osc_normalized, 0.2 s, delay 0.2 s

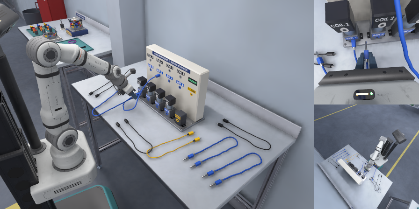R 486 148 60, 52 7 -85, 15 -99 0, 13. Base. Camera 84 -912 811, 37 72 -58, 89 -46 0

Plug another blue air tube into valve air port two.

[0.014, -0.083, -0.012, -0.004, -0.011, 0.020, 1.00, 0.000, 0.000, 0.000]
